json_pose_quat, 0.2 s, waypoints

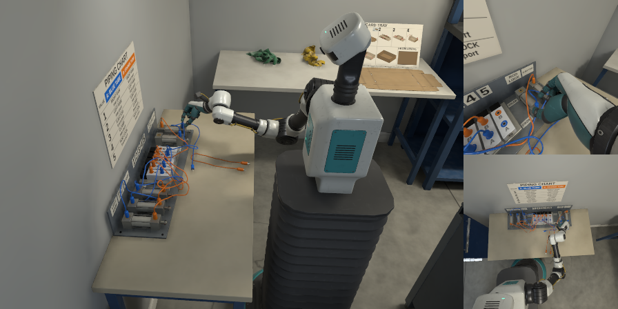R 536 -427 1002, 56 20 -80, 47 -88 10, 13, tips 15 27 124, 15 66 125, 6 44 75, -10 40 66, -22 39 60. Base. Camera 283 906 1864, 2 -79 -61, -100 -4 2
{"arm": {"position": [0.536, -0.427, 1.002], "rotation": [0.028, -0.918, -0.244, -0.312], "gripper": 0.013, "thumb": [0.015, 0.027, 0.124], "index": [0.015, 0.066, 0.125], "middle": [0.006, 0.044, 0.075], "ring": [-0.010, 0.040, 0.066], "little": [-0.022, 0.039, 0.060]}, "base": [0.000, 0.000, 0.000]}

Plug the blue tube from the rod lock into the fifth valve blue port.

{"arm": {"position": [0.542, -0.387, 1.025], "rotation": [0.047, -0.900, -0.374, -0.221], "gripper": 0.014, "index": [0.015, 0.067, 0.125], "little": [-0.021, 0.039, 0.060]}}
